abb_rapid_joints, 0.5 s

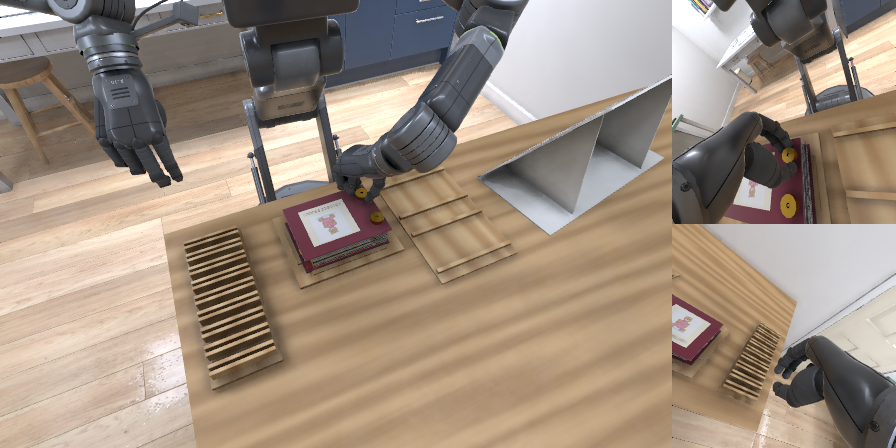R joints 95 75 -95 129 -121 67 -120, 422 -290 197, 0 0 -100, 100 1 0, 10, tips 15 34 124, 24 59 125, 7 59 125, -10 40 66, -22 39 60. L joints 77 12 -92 62 117 -88 -105, 432 15 60, -2 0 -100, 88 47 -2, 21, tips 15 -28 124, 24 -64 125, 6 -63 125, -10 -43 56, -22 -42 51. Torso joints 324. Base. Camera 863 -176 556, -59 19 -79, 31 95 0
T_ROB_R: MoveAbsJ [95.0,75.1,-94.7,128.5,-121.2,67.4,-120.4], vmax, fine, tool0;
T_ROB_R: g_MoveTo 10.1;
T_ROB_R: Set_thumb [15.3,34.2,124.4];
T_ROB_R: Set_index [24.2,59.1,125.4];
T_ROB_R: Set_middle [6.8,59.4,125.2];
T_ROB_R: Set_ring [-10.0,40.3,66.2];
T_ROB_R: Set_little [-21.7,39.3,59.6];
T_ROB_L: MoveAbsJ [76.8,12.0,-91.8,61.6,116.8,-88.2,-105.4], vmax, fine, tool0;
T_ROB_L: g_MoveTo 20.8;
T_ROB_L: Set_thumb [15.1,-27.7,124.2];
T_ROB_L: Set_index [24.1,-64.0,124.9];
T_ROB_L: Set_middle [5.7,-63.0,125.1];
T_ROB_L: Set_ring [-10.0,-42.8,56.0];
T_ROB_L: Set_little [-21.8,-41.9,51.1];
Set_torso [323.6];
Set_base [0.0,0.0,0.0];

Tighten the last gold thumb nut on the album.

T_ROB_R: MoveAbsJ [94.8,75.1,-94.8,128.3,-121.3,67.1,-120.6], vmax, fine, tool0;
T_ROB_R: g_MoveTo 9.8;
T_ROB_R: Set_thumb [15.9,34.5,124.5];
T_ROB_R: Set_middle [7.1,60.0,125.0];
T_ROB_R: Set_ring [-10.0,39.9,66.0];
T_ROB_R: Set_little [-21.3,38.5,58.8];
T_ROB_L: MoveAbsJ [78.6,30.6,-97.9,90.6,106.0,-45.9,-46.0], vmax, fine, tool0;
T_ROB_L: g_MoveTo 26.3;
T_ROB_L: Set_thumb [16.1,-26.7,124.2];
T_ROB_L: Set_index [24.1,-67.4,125.0];
T_ROB_L: Set_middle [5.7,-67.6,125.1];
T_ROB_L: Set_ring [-10.0,-40.5,61.3];
T_ROB_L: Set_little [-21.8,-41.2,54.8];
Set_torso [324.5];
Set_base [-0.1,0.2,0.0];
